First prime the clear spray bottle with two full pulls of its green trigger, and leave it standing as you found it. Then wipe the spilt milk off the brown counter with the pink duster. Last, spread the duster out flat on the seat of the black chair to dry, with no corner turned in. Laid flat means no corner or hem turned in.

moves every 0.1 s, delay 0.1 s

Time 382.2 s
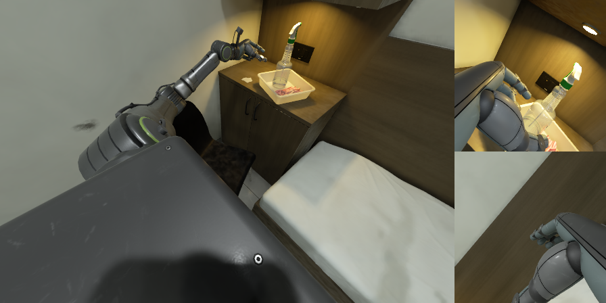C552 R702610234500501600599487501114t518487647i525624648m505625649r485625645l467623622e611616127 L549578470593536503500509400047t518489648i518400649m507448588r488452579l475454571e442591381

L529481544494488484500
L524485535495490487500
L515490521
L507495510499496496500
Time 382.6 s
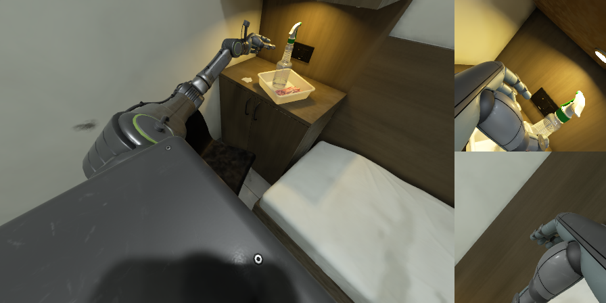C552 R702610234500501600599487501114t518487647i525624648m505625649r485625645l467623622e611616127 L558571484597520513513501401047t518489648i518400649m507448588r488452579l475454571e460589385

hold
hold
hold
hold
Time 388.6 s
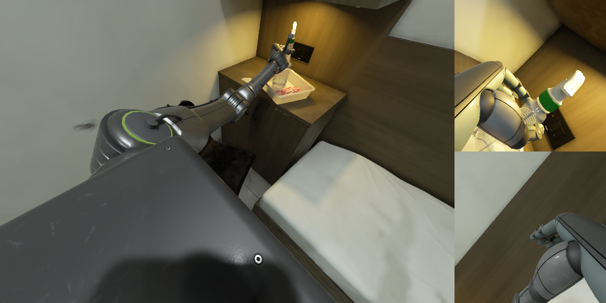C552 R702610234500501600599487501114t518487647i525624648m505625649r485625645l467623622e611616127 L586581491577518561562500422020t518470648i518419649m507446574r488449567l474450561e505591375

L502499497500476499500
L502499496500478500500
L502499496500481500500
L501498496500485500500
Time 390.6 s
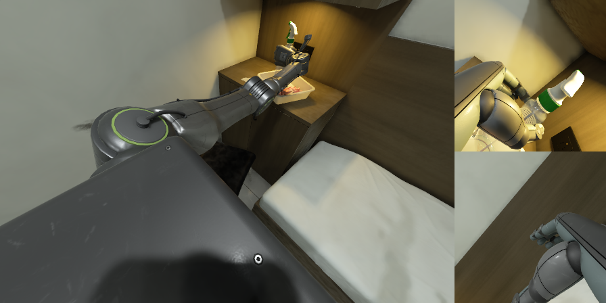C552 R701608235499501600599487501114t518487647i525624648m505625649r485625645l467623622e610615127 L584579492550517585586500449020t518470648i518419649m507446574r488449567l474450561e525574370

Lt499500500i499500500r500501500
Lt500501500i500499500r500500501
hold
Lt500501500i500499500
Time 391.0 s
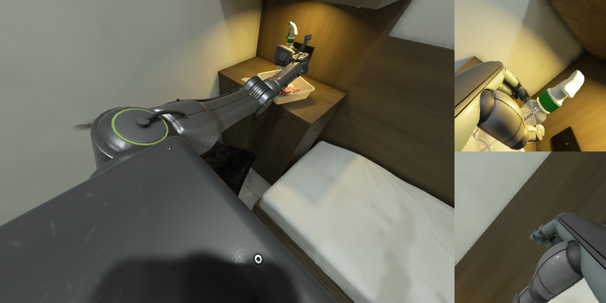C553 R701611234500501600599487500114t518487647i525624648m505625649r485625645l467623622e610618127 L586582492551517584586500449023t518473648i518417649m507446574r488449567l474450561e525577370

Lt500502500i500498500
Lt500506500i500494500m500501503r500501502l500501502
Lt500510499i500491500m500502508l500502504
Lt500511499i500489500m500502509r500503505l500501503
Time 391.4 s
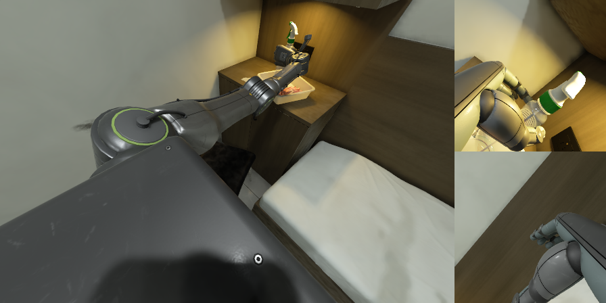C552 R701608235499501600599487501114t518487647i525624648m505625649r485625645l467623622e610615127 L584579492550517585586500449029t518477648i518413649m507447576r488450569l474451562e525574370

Lt500510500i500489500m500501508r500503505l501502506
Lt500509500i500489500m500500506r500503505l501501505
Lt500507500r500500502l500500504
Lt500504500r500500502l501500502
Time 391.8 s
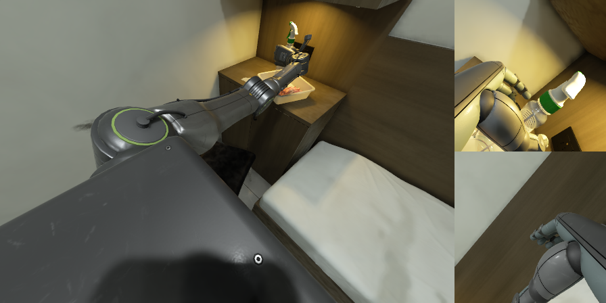C552 R701608235499501600599487501114t518487647i525624648m505625649r485625645l467623622e610615127 L584579492550517585586500449049t518490648i518398649m507449587r488453575l474453568e525574370

Lr500500502l501500502
Lm500500501r500500502
Lr500499502
hold
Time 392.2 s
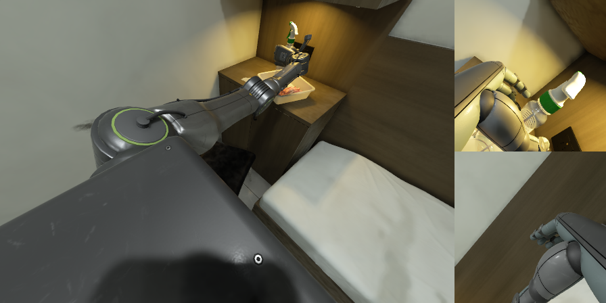C552 R701608235499501600599487501114t518487647i525624648m505625649r485625645l467623622e610615127 L584579492550517585586500449053t518493648i518397649m507449588r488453577l475453570e525574370

hold
L496498500500504500500r500500501
L495498501500510500500
L494499503500516500500
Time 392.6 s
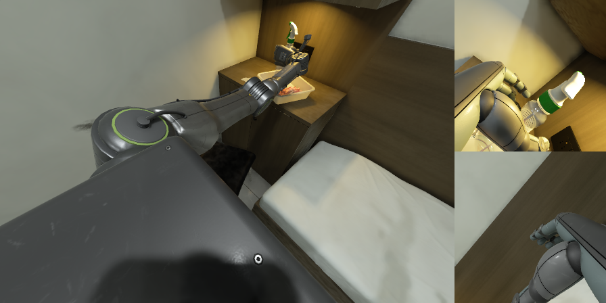C553 R701611234500501600599487500114t518487647i525624648m505625649r485625645l467623622e610618127 L586582492552518583585500447053t518493648i518397649m507449588r488452578l475453571e525578370

L493498504500521500500
L494498504501523500500
L494497504501524500500
L495497504501525500500
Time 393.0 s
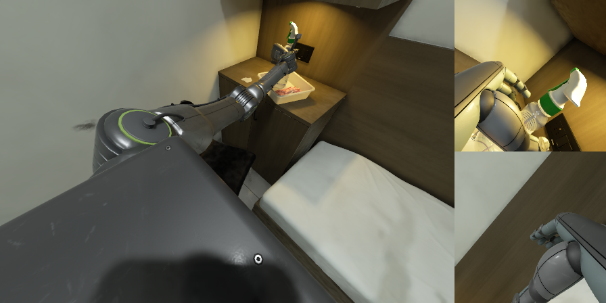C552 R701608235499501600599487501114t518487647i525624648m505625649r485625645l467623622e610615127 L584579493569518570571500430053t518493648i518397649m507449588r488452579l475453571e512585373

L495497505500525500500
L495496505500523499500
L495496505500521499500
L496496504501518499500
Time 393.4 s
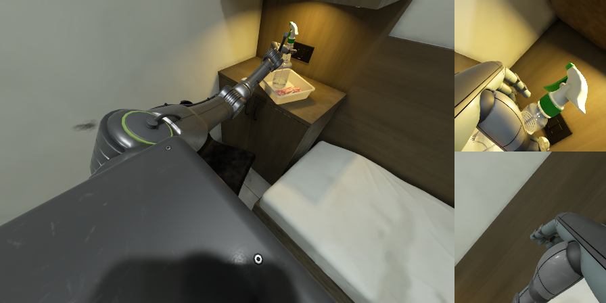C552 R702610234499501600599487501114t518487647i525624648m505625649r485625645l467623622e611616127 L585580493585518549550500413053t518493648i518397649m507449588r488452579l475453571e502589377

L496497503501516500500
L496497503501513500500
L497498502500511500500
L497497502500510500500
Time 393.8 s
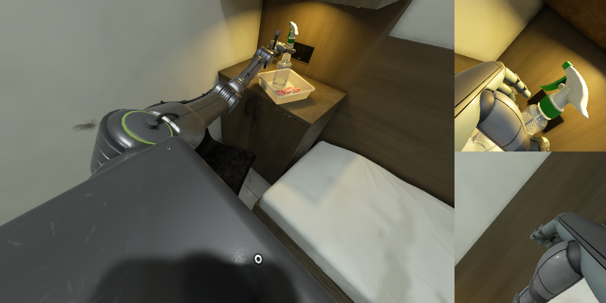C552 R702610234499501600599487501114t518487647i525624648m505625649r485625645l467623622e611616127 L585580493593517533534500406053t518493648i518397649m507449588r488452579l475453571e497586380

L497496502500509500500
L497492502500508500500
L497487501500507500500
L498481500
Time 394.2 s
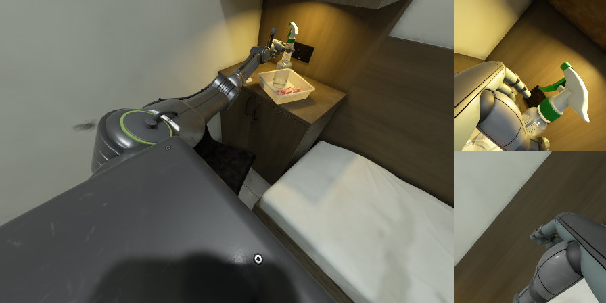C552 R702610234499501600599487501114t518487647i525624648m505625649r485625645l467623622e611616127 L585579494595518524524500403053t518493648i518397649m507449588r488452579l475453571e496581382

L498477498
L499476498500501500500
L499477498
L499484498
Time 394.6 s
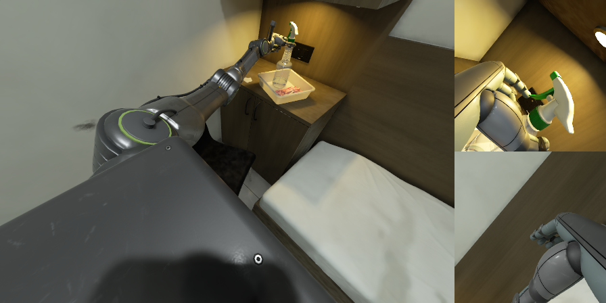C552 R702610234499501600599487501114t518487647i525624648m505625649r485625645l467623622e611616127 L585572494596517521521500402053t518493648i518397649m507449588r488452579l475453571e496577384

hold
hold
hold
L498499498
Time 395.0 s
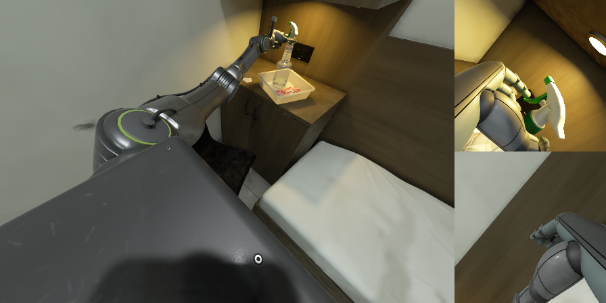C552 R702610234499501600599487501114t518487647i525624648m505625649r485625645l467623622e611616127 L585569494596517521521500402053t518493648i518396649m507449588r488452579l475453571e496575384

hold
Lt500496500i500503500
Lt500493500i500506500
Lt500490500i500509500
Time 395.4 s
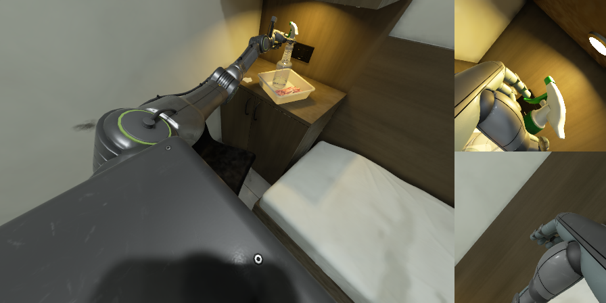C552 R702610234499501600599487501114t518487647i525624648m505625649r485625645l467623622e611616127 L585569494596517521521500402050t518491648i518398649m507449588r488452579l475453571e496576384

Lt500489500i500501500
Lt500489500i500498500
Lt501495500i501510500m500500499r500500499
Lt501486498i502527497m500500497r500500497l500500497
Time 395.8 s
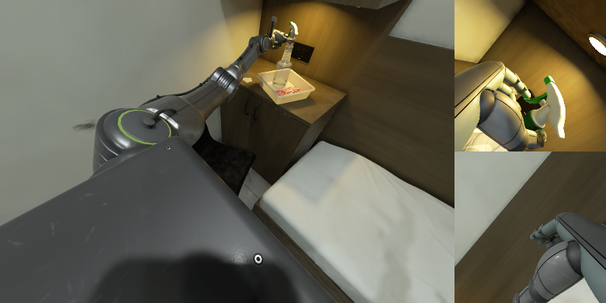C552 R702610234499501600599487501114t518487647i525624648m505625649r485625645l467623622e611616127 L585569494596517521521500402039t518480648i518398649m507449588r488452579l475453571e496576384

Lt502474495i503538493m500500496r500500496
Lt503470493m500500496r500500496l501500497
Lt503465490i503527492m500500496r500500497l501499497
Lt502466490i503526492m500500496r500500497l501499497
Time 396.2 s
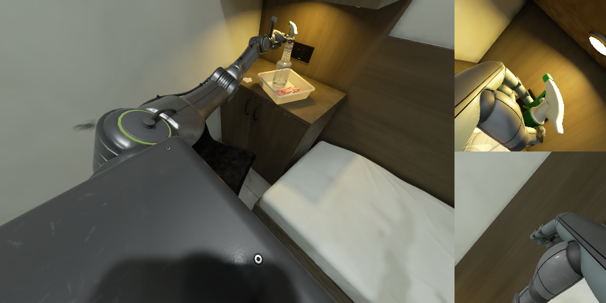C552 R702610234499501600599487501114t518487647i525624648m505625649r485625645l467623622e611616127 L585569494596517521521500402024t519474647i519417648m507448584r488453574l475453567e496576384

Li503527492m500500496r500500497l500499497
Lt502468491i504528492m500500496r500499497l500500497
L499499497m500500496r500499497l500500497
hold
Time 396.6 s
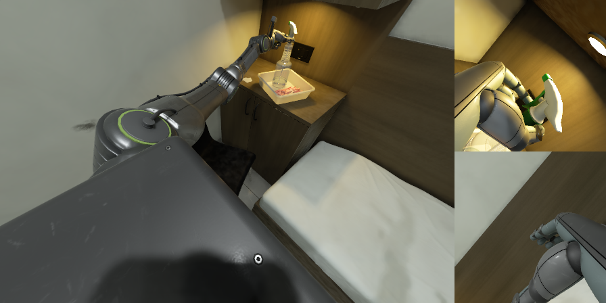C552 R702610234499501600599487501114t518487647i525624648m505625649r485625645l467623622e611616127 L585569494596517521521500402023t518472647i518416649m507448578r489452570l475452563e496576384

L499499495t503471491i504529491m500499497r499499498l500499498
L499499495t502474492i503527492r499499498
L499499494t501482495i502519495m500499498
L500498494t501479494i502522494m500499499r500498499l500499499
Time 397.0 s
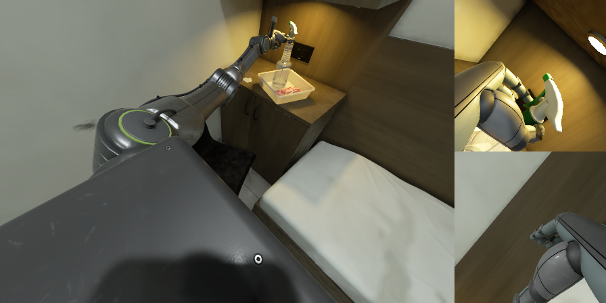C552 R702610234499501600599487501114t518487647i525624648m505625649r485625645l467623622e611616127 L585569493596518521521500402023t518472647i519415649m507447575r488451568l474451561e495577384

L499499495t502475493i503525493r500498499
L499499495t503471492i503528492
Lt504470491i504530491
hold
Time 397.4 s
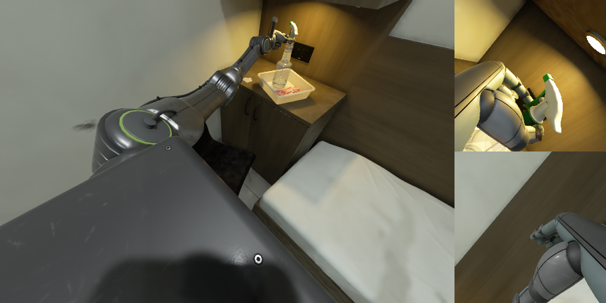C552 R701608235499501600599487501114t518487647i525624648m505625649r485625645l467623622e610615127 L584567493596517521521500402023t517472647i518415649m507447574r488449567l474450560e493577385

L499499498
hold
hold
hold
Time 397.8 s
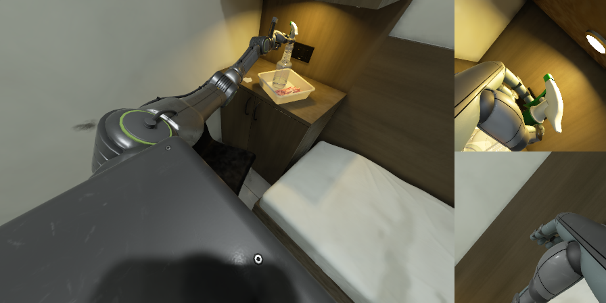C552 R702610234499501600599487501114t518487647i525624648m505625649r485625645l467623622e611616127 L585569492596517521521500402023t518472647i520416649m507447574r488449567l474450560e494579384

hold
hold
hold
L500498498
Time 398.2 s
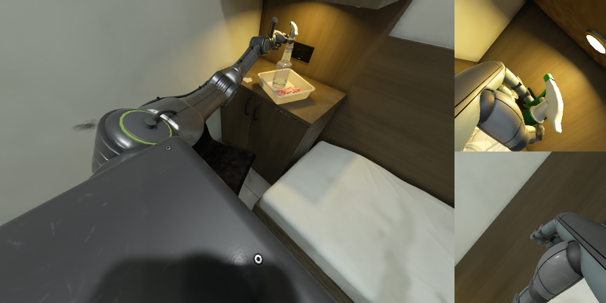C552 R702610234499501600599487501114t518487647i525624648m505625649r485625645l467623622e611616127 L585569492596517521521500402023t518472647i520416649m507447574r488449567l474450560e494579384

hold
hold
hold
L498498500t504473492i502527491
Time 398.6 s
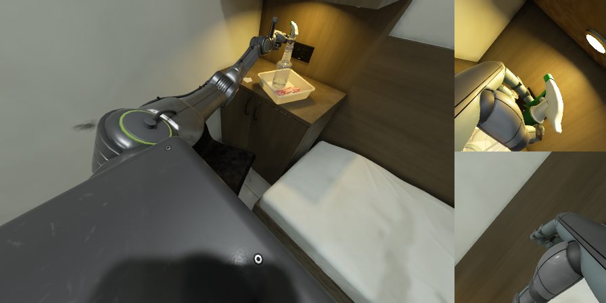C552 R701608235499501600599487501114t518487647i525624648m505625649r485625645l467623622e610615127 L584567493596518521521500402023t518472647i520416649m507447574r488449567l474450560e493577384

L498498501t501487497i500513497
L498498502t500501500i501500500
L498498502i501499500
L498498502
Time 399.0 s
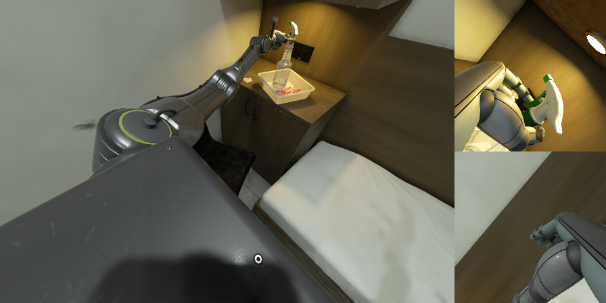C552 R702610234499501600599487501114t518487647i525624648m505625649r485625645l467623622e611616126 L585569493596517521521500402031t517477648i520411649m507447574r488449567l474450560e495578384

L498500502t501496499i500504499
L498500502t501497499i500504499
Lt502501500i500501500m500501502r500501502l500501502
Lt502504500i499497500m500501507r500503504
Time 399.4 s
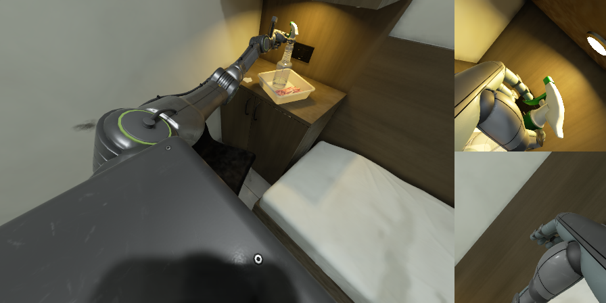C552 R702610234500501600599487501114t518487647i525624648m505625649r485625645l467623622e611616127 L585569494596517521521501402036t516480647i520407649m507447574r488449567l474450560e496576384

Lt502506500i497495500m500501510r500502507l501502506
Lt502506500i496495499m500501509r500501505l501501503
Lt501503501i497496500m500500506l501502506
Lt500500501m500500504r500500502l501501505
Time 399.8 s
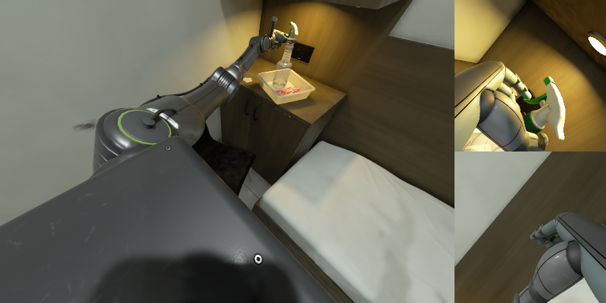C552 R702610234500501600599487501114t518487647i525624648m505625649r485625645l467623622e611616127 L585569494596517521521500402045t518487648i517401649m507448585r488452573l474452565e496575384

Lt499499500i499499500r500500502
Lt499495500i501499500r500500504l500500502
Lt499493500
Lt500490500i501500500l500500501
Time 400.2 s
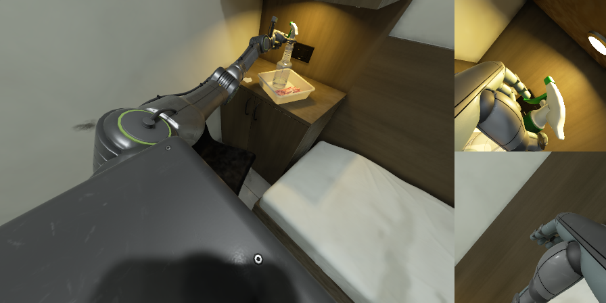C552 R702610234499501600599487501114t518487647i525624648m505625649r485625645l467623622e611616127 L585569494596517521521500402044t518484648i517399649m507448588r488452577l475454570e496575384

Lt500494500r500500501
Lt501491499i501513500m500500499r500500499l501500499
Lt501480496i502527498m500500496r500500496l501500497
Lt502470492i503535494
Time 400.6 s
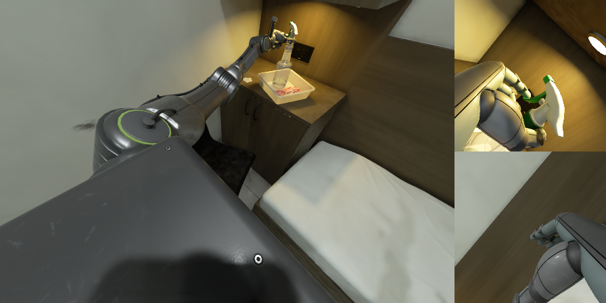C552 R702610234499501600599487501114t518487647i525624648m505625649r485625645l467623622e611616127 L585569494596517521521500402036t518479648i518402649m507448587r488452578l475454570e496575384

Lt502471492i502528494m500500496r500500496l501500497
Lt502468490i503528492m500500496r500500497l501499497
Li503528492m500500496r500500497l501499497
L499499497i503529492m500500496r500499497l500499497
